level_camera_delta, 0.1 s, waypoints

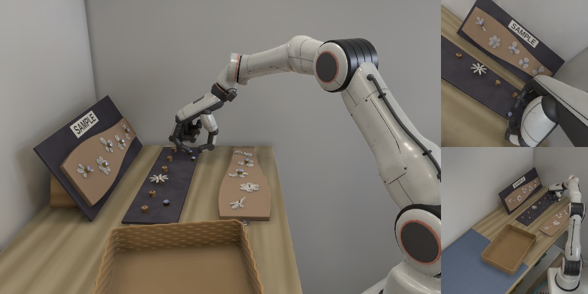R -86 448 1152, -2 100 0, -100 -2 8, 9, tips 24 45 154, 25 88 157, 9 62 106, -14 57 94, -30 56 84. Base. Camera 482, 0 35 94, 100 1 0

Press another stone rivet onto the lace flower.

R500500500500501500499t500500500i500500500m500500500r500500499l500500499 B500500500
